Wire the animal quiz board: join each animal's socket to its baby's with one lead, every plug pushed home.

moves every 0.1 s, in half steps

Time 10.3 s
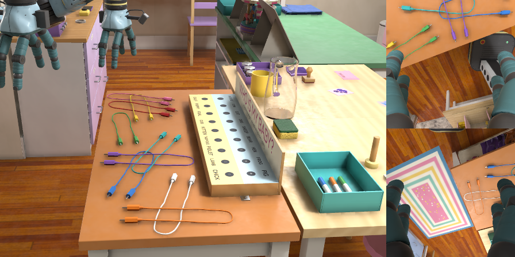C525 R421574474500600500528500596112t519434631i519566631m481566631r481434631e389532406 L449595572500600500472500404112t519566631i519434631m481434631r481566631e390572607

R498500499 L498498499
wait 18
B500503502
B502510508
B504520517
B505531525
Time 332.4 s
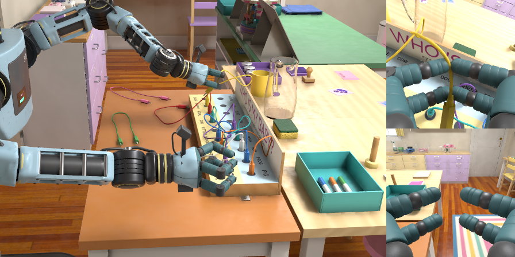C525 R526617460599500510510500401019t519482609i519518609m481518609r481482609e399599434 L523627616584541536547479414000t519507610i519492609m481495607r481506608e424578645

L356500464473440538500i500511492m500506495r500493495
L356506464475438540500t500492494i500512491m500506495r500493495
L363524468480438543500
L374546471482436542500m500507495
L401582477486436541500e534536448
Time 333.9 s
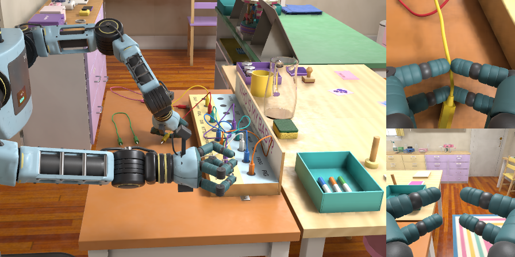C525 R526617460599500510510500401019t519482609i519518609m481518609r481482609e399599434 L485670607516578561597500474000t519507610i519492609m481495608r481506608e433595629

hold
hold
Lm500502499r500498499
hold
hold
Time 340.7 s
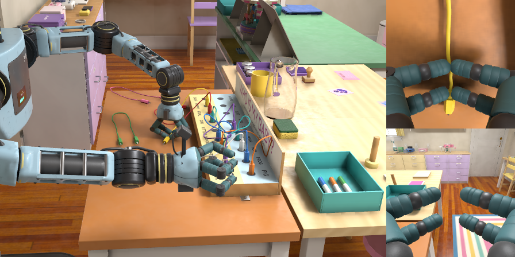C525 R526617460599500510510500401019t519482609i519518609m481518609r481482609e399599434 L484674606500600500597500475000t519507608i519492608m481491607r481508607e425601652

L496448501t500496498i500506497m500504498r500496498
L496454501t500498500i500503499m500501500r500499500
Lt500498499
Lt500497499i500504498m500502499r500498499
hold
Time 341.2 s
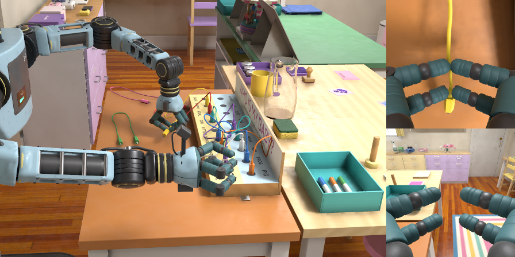C525 R526617460599500510510500401019t519482609i519518609m481518609r481482609e399599434 L483667606500600500597500475000t519507609i519492608m481490608r481509608e424598653

L498498501r500497498
L498498501
hold
Li500505497
L500498500
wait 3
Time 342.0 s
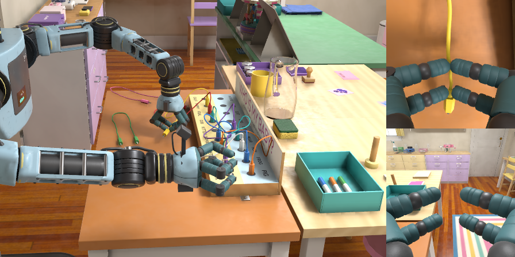C525 R526617460599500510510500401019t519482609i519518609m481518609r481482609e399599434 L484667606500600500597500475000t519507609i519492609m481490608r481509608e424598653

L498450501506506492500t500497498m500504498r500496498
L502404501513514480500
L509378502524524467500i500506497e487434507
L515384502532530456500t500496497i500507496m500504497r500495497e486432504
L528398505537534453500t500495497i500508495m500506497r500494496e489438497
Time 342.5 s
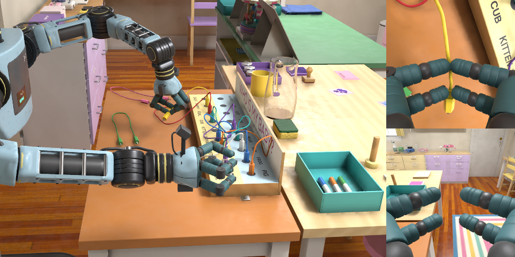C525 R526617460599500510510500401019t519482609i519518609m481518609r481482609e399599434 L486649606520597512591486462000t519507609i519492609m481491608r481508608e422589654

L543410505539536450500t500496497i500506496m500504497r500496497e490448494
L558420509540538450500e495458489
L571428512540538448500m500504497r500495497e497466488
L580434514540538448500t500495496i500508495m500506496r500494496
L588442518542538447500t500494496i500509494m500507496r500493495
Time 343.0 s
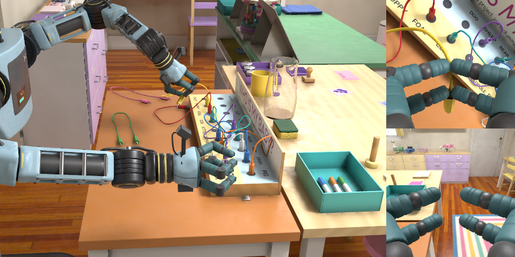C525 R526617460599500510510500401019t519482609i519518609m481518609r481482609e399599434 L500633608557578527570472434000t519507609i519492609m481491608r481508608e421580653

L592452519542538449500t500493495i500510493m500508495r500492494
L595462522542538449500i500511492m500509494r500491493
L598476526542538449500t500492494i500512491m500510493r500490492
L601488531545538451500
L605496538547540452500
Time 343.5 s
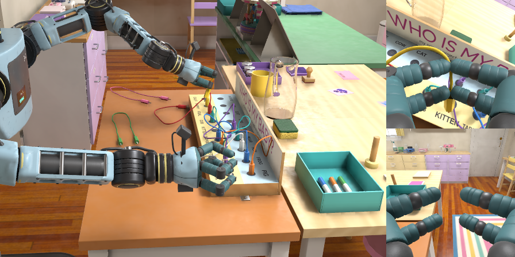C525 R526617460599500510510500401019t519482609i519518609m481518609r481482609e399599434 L522626613586544527540476411000t519506608i519493608m481492608r481508608e422581651

L609504545549540458500t500493495i500510492m500508494r500492494
L595516545545540467500t500496497i500507495m500505496r500494496
L572536539541538477500t500498499i500504498m500502499r500497499
L543576528529528486500
L517610516519518493500
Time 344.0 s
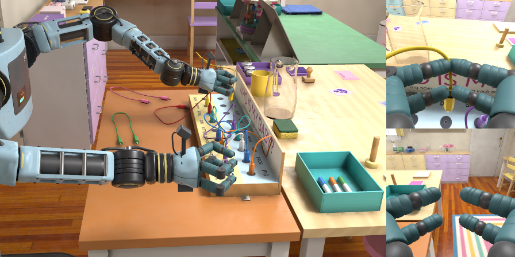C525 R526617460599500510510500401019t519482609i519518609m481518609r481482609e399599434 L539632619597521513514498401000t519506609i519493609m481491608r481509609e425589650

L502598508t500497498
L497562505
L497522503500502500500
hold
hold
